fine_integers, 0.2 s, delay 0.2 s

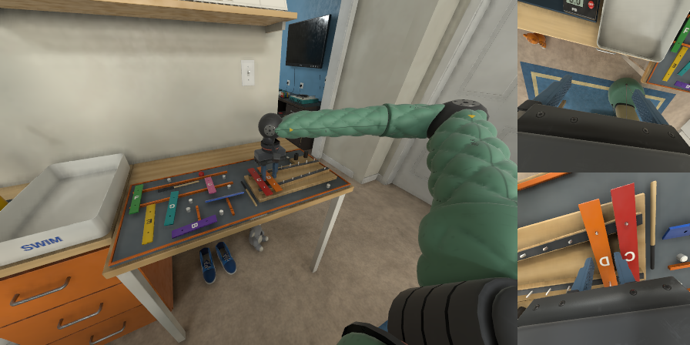R 651 -308 817, -1 0 -100, 0 100 0, 37. L 590 485 1071, 0 0 -100, 0 -100 0, 110. Base. Head -24 34. Camera 140 -35 1226, 76 -33 -56, -40 -92 0
65133,-30784,81698,-47,-31354,56,3690,58997,48474,107080,31408,7,-27,11000,0,0,0,-4142,5897

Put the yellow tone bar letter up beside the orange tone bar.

65064,-29264,83790,-41,-31332,52,3290,58996,48431,107097,31415,7,-16,11000,0,17,2,-4139,5898
